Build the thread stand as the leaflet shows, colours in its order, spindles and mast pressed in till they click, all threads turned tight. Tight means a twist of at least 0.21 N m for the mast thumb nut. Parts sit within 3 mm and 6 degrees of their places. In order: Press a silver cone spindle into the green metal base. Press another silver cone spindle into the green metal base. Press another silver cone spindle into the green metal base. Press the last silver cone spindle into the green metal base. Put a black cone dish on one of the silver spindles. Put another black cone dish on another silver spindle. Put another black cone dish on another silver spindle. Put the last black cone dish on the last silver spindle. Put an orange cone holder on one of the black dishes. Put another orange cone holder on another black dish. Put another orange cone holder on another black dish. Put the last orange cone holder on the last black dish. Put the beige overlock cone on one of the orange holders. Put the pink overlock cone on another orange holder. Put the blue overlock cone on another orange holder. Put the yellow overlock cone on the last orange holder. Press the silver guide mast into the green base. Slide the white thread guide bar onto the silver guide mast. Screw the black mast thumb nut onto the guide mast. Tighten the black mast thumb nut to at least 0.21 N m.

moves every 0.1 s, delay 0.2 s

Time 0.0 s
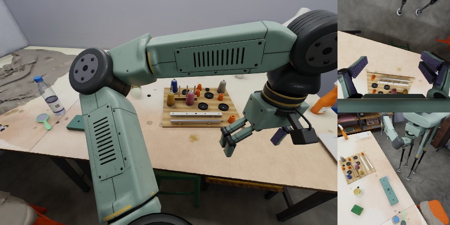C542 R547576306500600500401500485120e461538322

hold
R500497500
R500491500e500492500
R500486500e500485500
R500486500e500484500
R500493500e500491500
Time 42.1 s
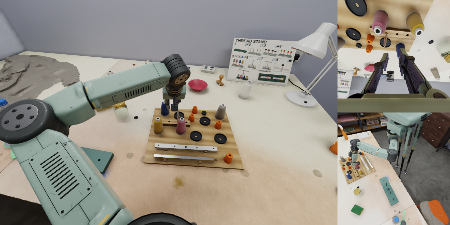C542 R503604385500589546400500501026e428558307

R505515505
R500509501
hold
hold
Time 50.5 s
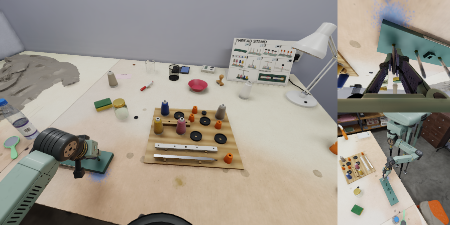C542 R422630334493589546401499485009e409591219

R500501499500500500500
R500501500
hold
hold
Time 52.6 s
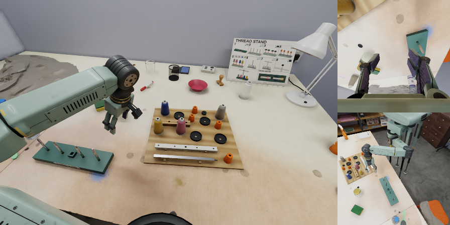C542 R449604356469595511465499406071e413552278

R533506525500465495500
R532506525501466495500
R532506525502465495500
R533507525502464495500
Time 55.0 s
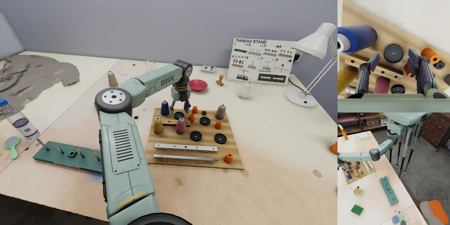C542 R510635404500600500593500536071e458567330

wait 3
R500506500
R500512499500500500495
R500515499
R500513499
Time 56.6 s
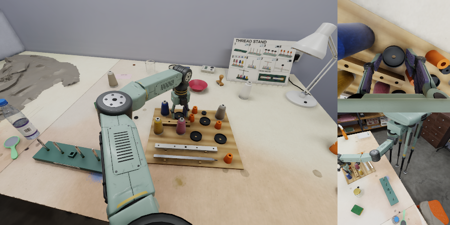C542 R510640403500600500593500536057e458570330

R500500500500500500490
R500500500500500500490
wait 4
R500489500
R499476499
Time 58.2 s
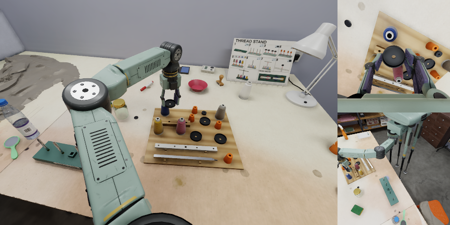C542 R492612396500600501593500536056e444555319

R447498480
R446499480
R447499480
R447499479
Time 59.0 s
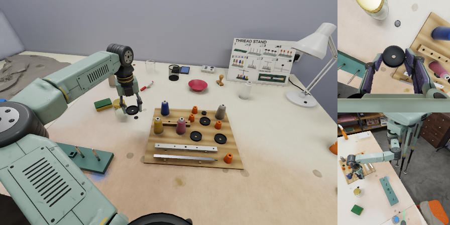C542 R448610379500600501593500536056e419553293

R446499479e484506472
R445499479
R447498480
R447498480
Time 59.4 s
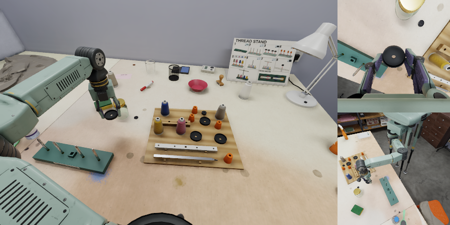C542 R426610370500600500593500536056e413555281

R447499480
R446499479
R447499480
R446498479
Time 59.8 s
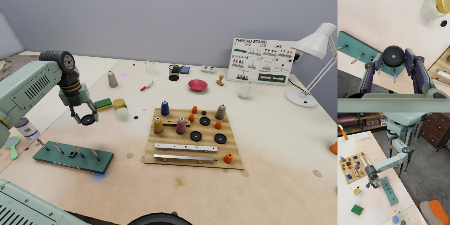C542 R404609362500600500593500536056e409556272

R446499479
R446499479
R448501480
R449502481
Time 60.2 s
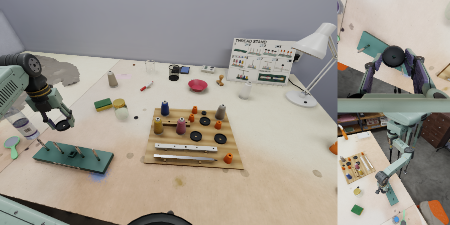C542 R382608353500600500593500536056e408557267

R456506484
R465508487
R480512493
R491512497
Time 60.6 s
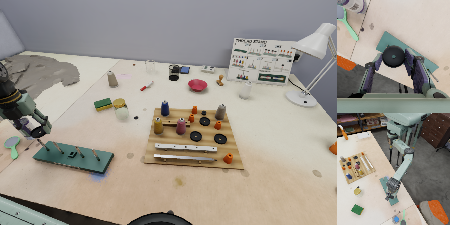C542 R364610346500600500593500536056e407560268

R499509500
hold
hold
R500500500
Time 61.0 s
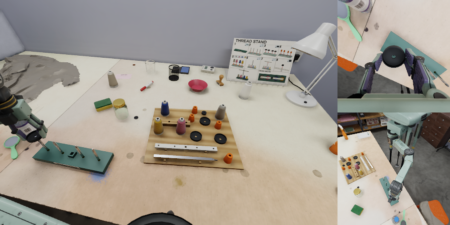C542 R361614345500600500593500536056e407561267

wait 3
R500504499
R500509498
R500513499
R500514500
R500521500
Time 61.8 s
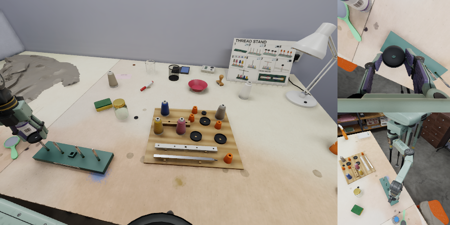C542 R361616345500600500593500536056e407563267

R500529500
R500536500
R500537500
R500530500
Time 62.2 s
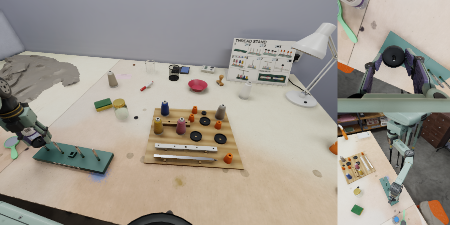C542 R361626345500600500593500536056e406568266

R500520500
R500510500
hold
hold
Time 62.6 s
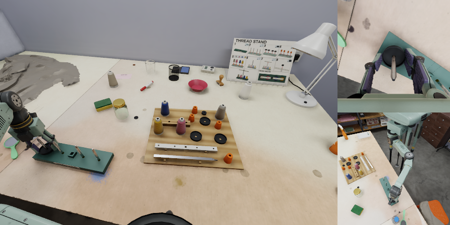C542 R361637345500600500593500536056e405573266

R500501500500500500516
hold
hold
hold
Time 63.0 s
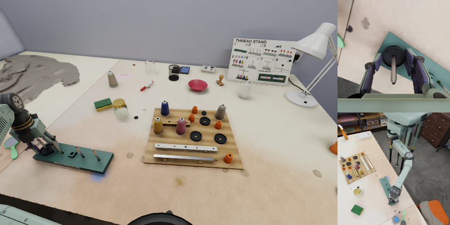C542 R361637345500600500593500536060e405573266

hold
hold
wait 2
R500488500
R500474500
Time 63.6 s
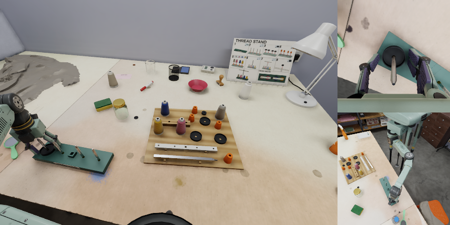C542 R361637345500600500593500536072e405573266

R501457500
R503449500
R514448502
R527454503
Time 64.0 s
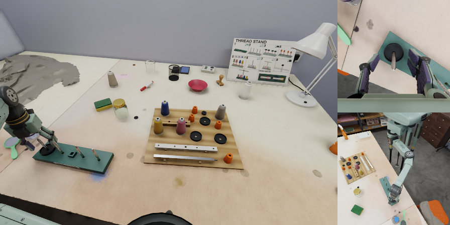C542 R362625345499600500593500536072e406565266

R542466505
R551478506500500499500
R557489508
R558495507
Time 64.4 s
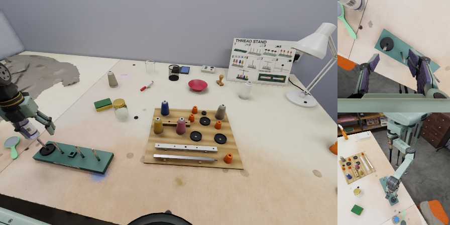C542 R374608347499600501593501536072e407556262

R558499508
R558501508
R560502508e501499506
R560501508
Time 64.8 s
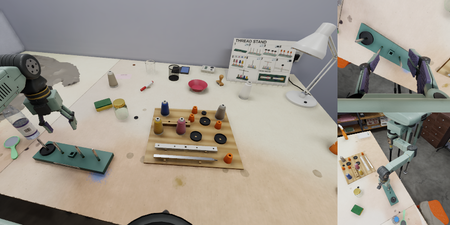C542 R397606350499600501593500536072e407553260

R560501508
R558501508
R559501508
R559500508
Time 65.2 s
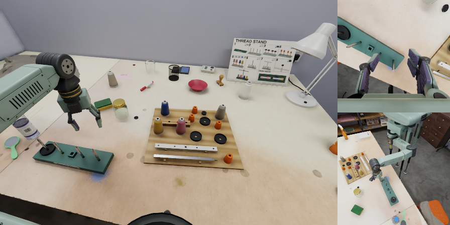C542 R422607353499600501593500536072e409552264

R559500507
R559500507
R558501508
R558501508
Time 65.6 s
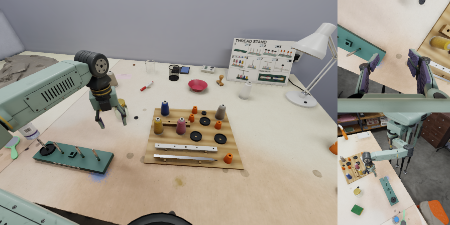C542 R446607356499600501593500536072e412549274

R559501508
R559500507
R559500508e521500537
R558501507e521512541
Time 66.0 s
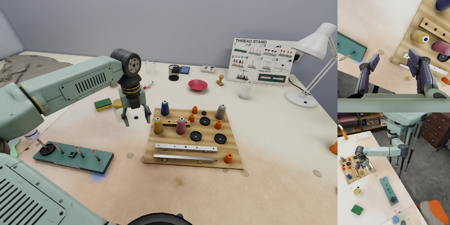C542 R469607360500600500593500536072e419546287

R557501507e523513540
R559501508e529505539
R559502508e534499537
R558505507
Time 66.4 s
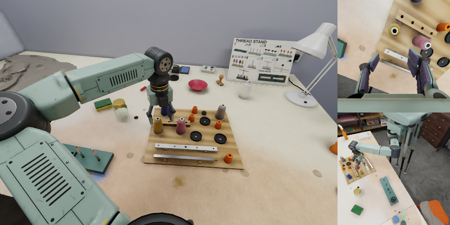C542 R493607363500600500593500536072e429548303

R556513507
R550521506500500500500
R542531505
R530537504
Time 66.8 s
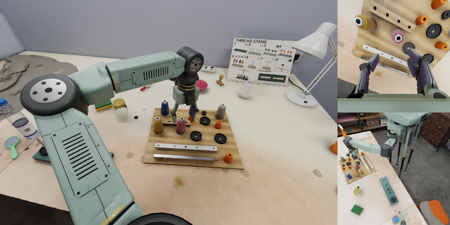C542 R517610366500600500593500536072e443549317

R518542503
R511542502
R505535501
R501524500
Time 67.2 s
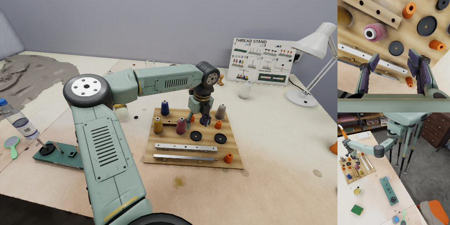C542 R528626367499600500593501536072e450556324

R499512500
hold
R500500500
hold
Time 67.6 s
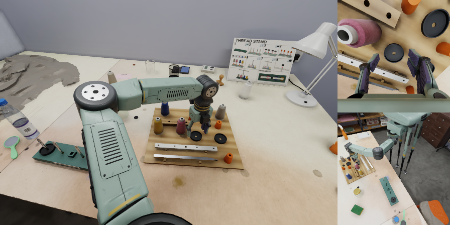C542 R529634367500600500593500536072e450559325

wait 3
R500507500
R501513499500500500494
R501515499
R501512500
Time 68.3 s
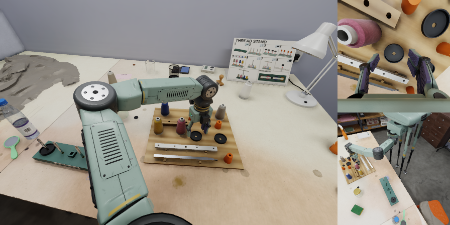C542 R529636367500600500593500536072e450561325

R500507500
hold
hold
R500500500500500500460
